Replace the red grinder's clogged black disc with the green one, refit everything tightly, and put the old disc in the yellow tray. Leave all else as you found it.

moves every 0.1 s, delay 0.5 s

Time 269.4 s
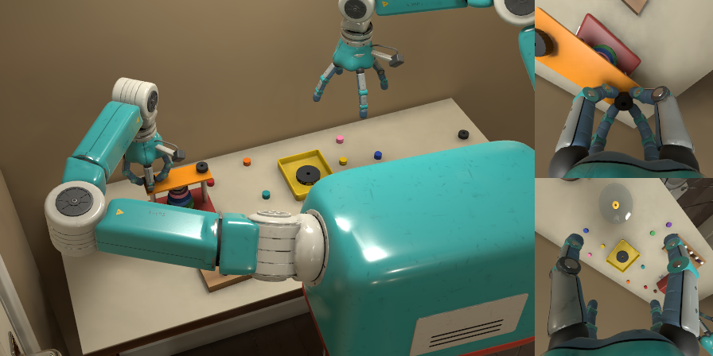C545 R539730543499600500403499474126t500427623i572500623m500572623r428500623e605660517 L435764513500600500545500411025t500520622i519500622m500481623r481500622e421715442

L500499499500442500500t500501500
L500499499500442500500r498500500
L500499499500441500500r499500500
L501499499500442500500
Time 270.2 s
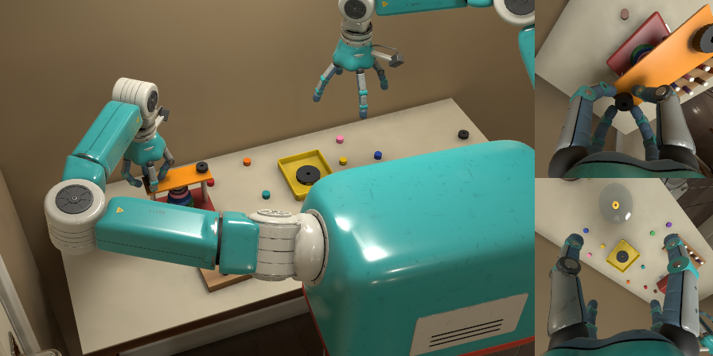C545 R539730543499600500403499474126t500427623i572500623m500572623r428500623e605659517 L435764513500600500581500559032t500523623i522500623m500477623r477500623e421713442

L501498500500442500500
L500499499500443500500
L500499498500442500500
L500499499500442500500
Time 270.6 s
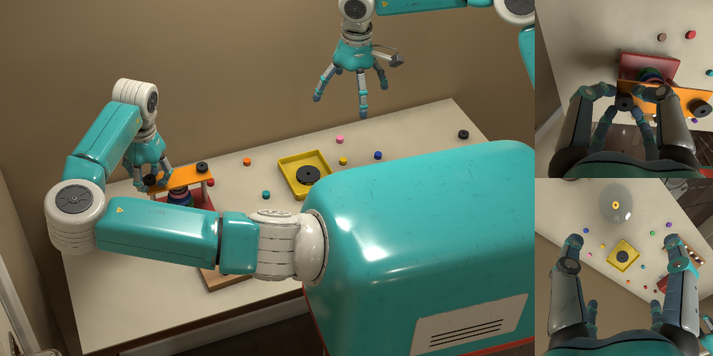C545 R539730543499600500403499474126t500427623i572500623m500572623r428500623e605660517 L435764513500600500507500600032t500523623i522500623m500477623r477500623e421712442

L500499499499441500500
L500498499499442500500
L500498500500442500500
L500499500500442500500
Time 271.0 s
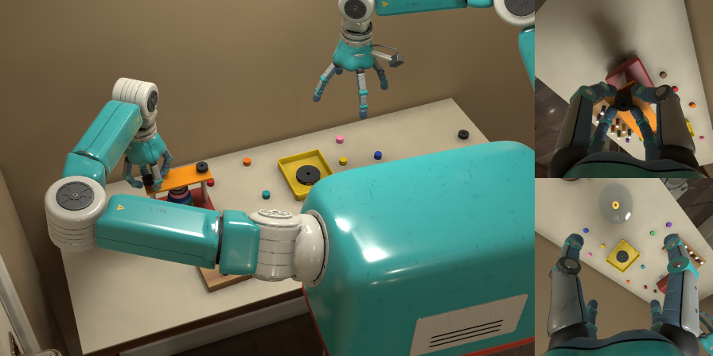C545 R539730543499600500403499474126t500427623i572500623m500572623r428500623e605660517 L435764513500600500429500570032t500523623i522500623m500477623r477500623e422712441

L501499499499441500500t500495500i496500500m500505500r504500500
L501498499499442500500
L500498499500454500500t500495500m500505500r504500500
L500499499500478500500t500497500i496500500m500504500r505500500
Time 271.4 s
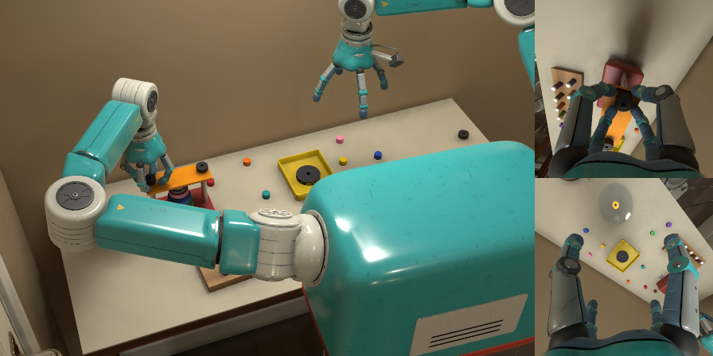C545 R539730543499600500403499474126t500427623i572500623m500572623r428500623e605660517 L435764513500600500400500491032t500523623i522500623m500477623r477500623e422711441

Lt500496498i495500498m500506497r505500498
Lt500491495i487500494m500514493r513500494
L500499500500500500500t500486492i480500489m500521488r519500489
L500498500500513500500t500485492i480500489m500521488r520500489
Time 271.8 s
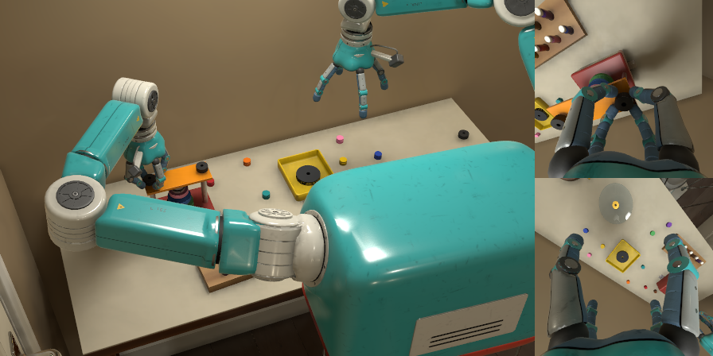C545 R539730543499600500403499474126t500427623i572500623m500572623r428500623e605660517 L435764513500600500437500422024t500518623i519500623m500481623r480500623e422711441

L500498499501536500500t500486493r519500489
L500498499501552500500
L500497499501557500500r518500490e500499499
L501498500500558500500
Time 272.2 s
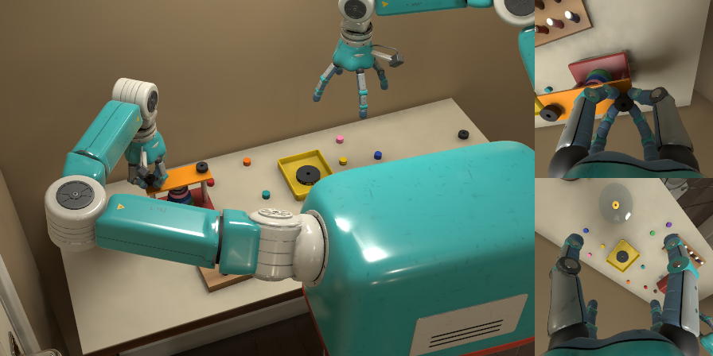C545 R539730543499600500403499474126t500427623i572500623m500572623r428500623e605660517 L435764513500600500441500419019t500516622i517500622m500484622r484500622e422711442

L501498500501559501500
L500497499501558500500
L500497499500559500500
L500498499500559500500
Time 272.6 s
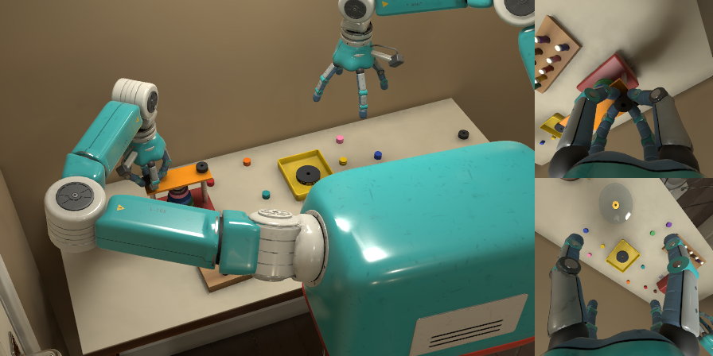C545 R539730543499600500403499474126t500427623i572500623m500572623r428500623e605660517 L435764513500600500404500473019t500516622i516500622m500484622r484500622e422712441

L500498499501558500500e500499499
L500497499501558500500
L500497499501558500500
L500498499500558500500
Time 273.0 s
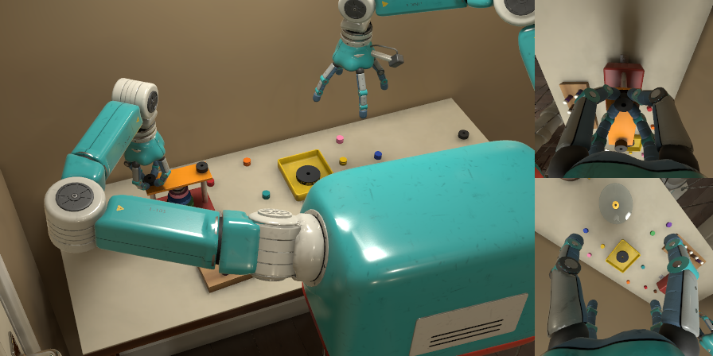C545 R539730543499600500403499474126t500427623i572500623m500572623r428500623e605660517 L435764513500600499424500565019t500516622i516500622m500484622r484500622e421712442

L500497499500559500500
L500497499501558500500
L500497499501558500500
L500497499500558500500e500499499
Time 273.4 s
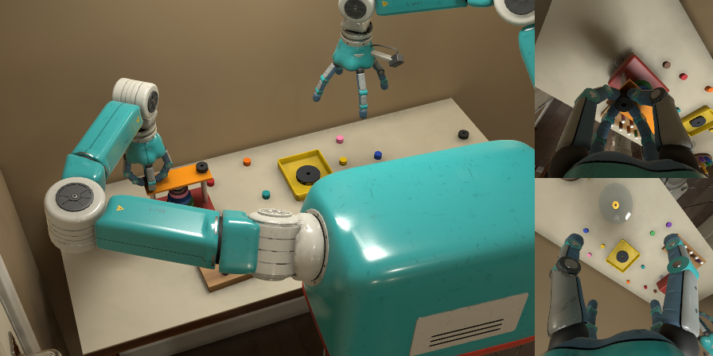C545 R539730543499600500403499474126t500427623i572500623m500572623r428500623e605659517 L435764513500600500489500599019t500516622i516500622m500484622r484500622e421713441

L500497500500559500500
L500497499500558500500
L500497499501558500500
L500497499501559500500
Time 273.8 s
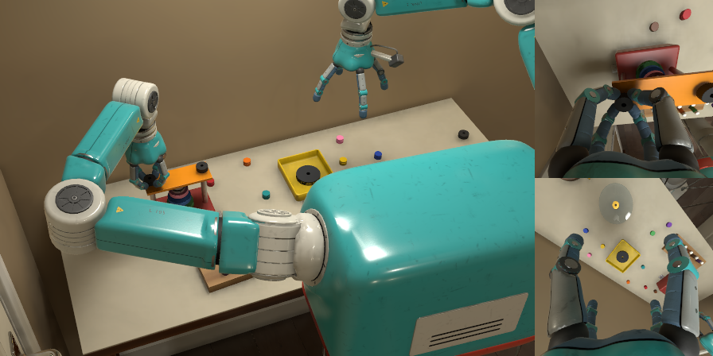C545 R539730543499600500403499474126t500427623i572500623m500572623r428500623e605659517 L435764513500600500569500573019t500516622i516500622m500484622r484500622e421714441

L500497499500559500500
L500497500500558500500
L500497500500558500500e500499500
L500497499501558500500t500493496i490500495m500511495r510500495
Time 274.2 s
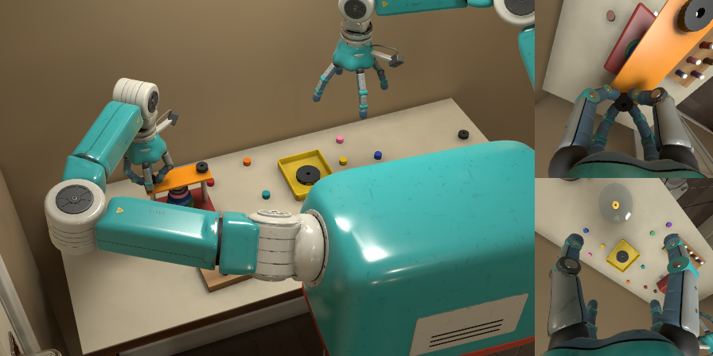C545 R539730543499600500403499474126t500427623i572500623m500572623r428500623e605660517 L435764513500600500600500495019t500516622i516500622m500484622r484500622e421714442

L500497500501558500500t500499500i499500500m500500501r501500500
L500497500500532500500t500501500i501500500m500499500r499500500
L500498499500487500500t500502500i502500500m500497500r497500500
L500498499500454500500t500503499i503500499m500497499r496500499
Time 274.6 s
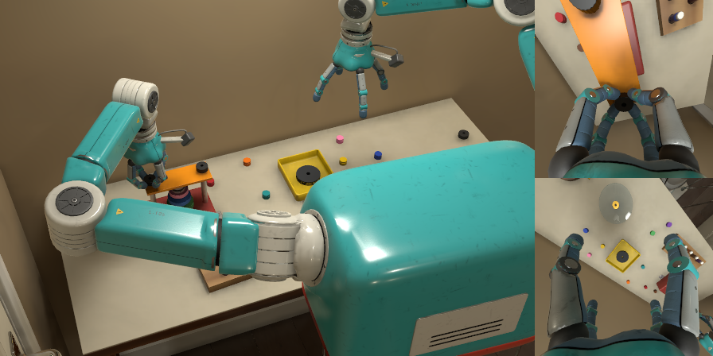C545 R539730543499600500403499474126t500427623i572500623m500572623r428500623e605660517 L435764513500600500560500420019t500516622i516500622m500484622r484500622e421714442

L501499499500443500500m500497499
L501499499499442500500t500502500r498500500
L501499499499442500500t500502501i502500501m500497501r498500501
L500499500500441500500t500502501i502500501
